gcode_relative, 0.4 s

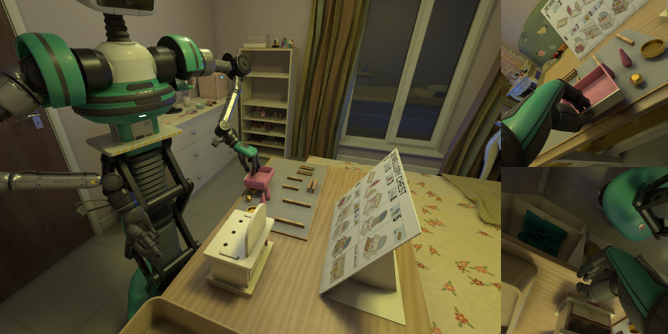R 343 -201 71, 92 10 -38, -38 -4 -92, 6, tips 15 36 124, 23 57 125, 6 58 125, -10 40 66, -21 39 60. L 272 308 74, 15 6 -99, -95 -27 -16, 2, tips 15 -39 125, 24 -56 126, 6 -56 126, -10 -42 56, -22 -41 51. Base. Camera 840 -406 575, -55 69 -46, 78 62 -1

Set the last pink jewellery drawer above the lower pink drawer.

T1 G91 G1 X-0.1 Y-0.7 Z0.0 A0.0 B-0.2 C0.0 S6.3
T2 G91 G1 X15.2 Y-92.4 Z1.6 A0.0 B0.0 C0.0 S0.0
